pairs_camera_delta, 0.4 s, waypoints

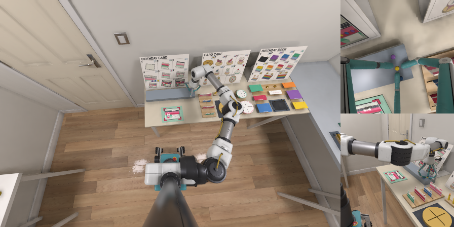R 201 -197 1107, 0 36 93, 74 63 -24, 22, tips 0 -18 168, 15 9 167, -15 9 168. Base. Camera 985, 0 -36 -93

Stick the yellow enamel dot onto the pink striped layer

position x=+0 y=+1 z=+3 rotation rx=+0.1 ry=+0.0 rz=+0.0 grip=-6 thumb thumb_x=+0 thumb_y=+5 thumb_z=+0 index index_x=-4 index_y=-2 index_z=+1 middle middle_x=+4 middle_y=-3 middle_z=+0 | base forward=+0 left=+0 turn_left=+0.0
